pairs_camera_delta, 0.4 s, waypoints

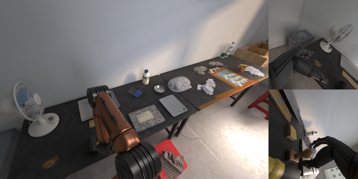R -75 271 809, 48 28 83, 0 -95 32, 54, tips 13 6 104, 20 73 106, 5 73 105, -8 34 56. L -492 413 382, 31 -35 89, 92 -14 -37, 81, tips 13 10 103, 18 -89 104, 3 -89 105, -11 -90 102. Camera 819, 0 -74 -68

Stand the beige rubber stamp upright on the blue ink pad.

R: position x=+0 y=+1 z=+1 rotation rx=+0.0 ry=-0.1 rz=+0.0 grip=-8 thumb thumb_x=+0 thumb_y=+6 thumb_z=+0 index index_x=+0 index_y=-5 index_z=+0 middle middle_x=+0 middle_y=-6 middle_z=+0 ring ring_x=+0 ring_y=-1 ring_z=-1 | L: position x=+0 y=+0 z=+0
